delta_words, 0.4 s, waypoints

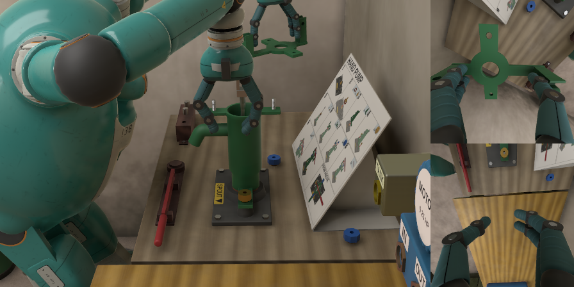R 7 460 1021, 1 100 0, 100 -1 -5, 40, tips 0 -29 146, 12 28 146, -12 28 146. L 133 480 1625, 0 100 1, -90 1 -43, 106, tips 0 55 150, 12 -68 148, -12 -68 148. Base. Camera 757, -2 44 90, 100 4 0

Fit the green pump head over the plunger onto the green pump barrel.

R left 1 down 2 near 1 tipaway 0 open 1t500500500i500501500m500501500 L left 50 up 78 near 12 ccw 13 open 20t500545478i500462476m500462476 B500500500
